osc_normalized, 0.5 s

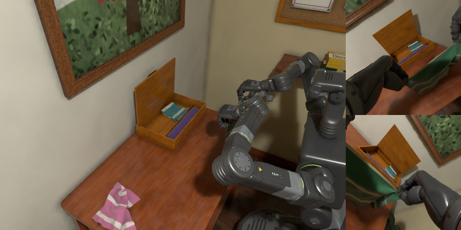R 433 -220 243, 35 -17 -92, 94 10 34, 0, tips 15 38 124, 21 50 126, 4 48 125, -12 47 122, -28 49 110. L 436 -3 244, 10 -21 -97, -97 18 -14, 0, tips 15 -35 124, 21 -47 124, 4 -45 125, -13 -47 121, -28 -49 109. Camera 237 894 982, 37 -69 -62, -88 -47 0

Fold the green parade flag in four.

[0.000, 0.000, 0.000, 0.000, 0.000, 0.000, 1.00, 0.000, 0.000, 0.000, 0.000, 0.000, 0.000, 0.000, 0.000, 0.000, 0.000, 0.000, 0.000, 0.000, 0.000, 0.000, 0.000, 0.000, 0.000, 0.000, 0.000, 0.000, 1.00, 0.000, 0.000, 0.000, 0.000, 0.000, 0.000, 0.000, 0.000, 0.000, 0.000, 0.000, 0.000, 0.000, 0.000, 0.000]
